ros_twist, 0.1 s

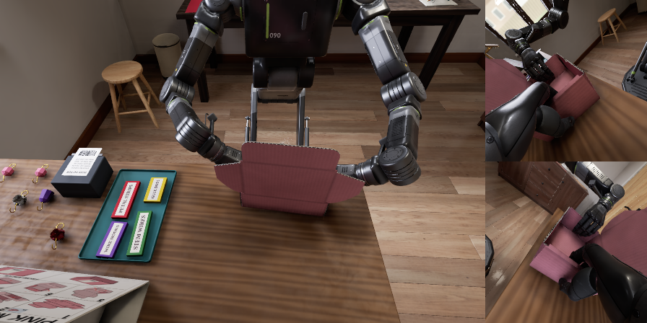R 495 -119 810, 2 14 -99, 10 99 14, 14, tips 15 36 122, 21 65 125, 4 65 125, -12 65 121, -28 65 109. L 521 104 804, -5 -20 -98, 27 94 -21, 3, tips 16 -36 124, 22 -55 126, 4 -53 125, -12 -50 121, -27 -51 109. Base. Camera 1008 -70 1454, -67 -8 -74, -7 100 -4

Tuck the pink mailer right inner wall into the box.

right_twist: {linear: {x: -0.002, y: -0.004, z: -0.001}, angular: {x: 0.12, y: -0.01, z: 0.00}}
right_gripper: {position: 0.000}
right_thumb: {thumb_x: 0.000, thumb_y: 0.013, thumb_z: -0.003}
right_index: {index_x: 0.000, index_y: -0.015, index_z: -0.004}
right_middle: {middle_x: 0.000, middle_y: -0.016, middle_z: -0.004}
right_ring: {ring_x: 0.000, ring_y: 0.000, ring_z: 0.000}
right_little: {little_x: 0.000, little_y: 0.000, little_z: 0.000}
left_twist: {linear: {x: 0.000, y: 0.000, z: 0.000}, angular: {x: 0.00, y: 0.00, z: 0.00}}
left_gripper: {position: 0.000}
left_thumb: {thumb_x: 0.000, thumb_y: 0.000, thumb_z: 0.000}
left_index: {index_x: 0.000, index_y: 0.000, index_z: 0.000}
left_middle: {middle_x: 0.000, middle_y: 0.000, middle_z: 0.000}
left_ring: {ring_x: 0.000, ring_y: 0.000, ring_z: 0.000}
left_little: {little_x: 0.000, little_y: 0.000, little_z: 0.000}
cmd_vel: {linear: {x: 0.000, y: 0.000}, angular: {z: 0.00}}
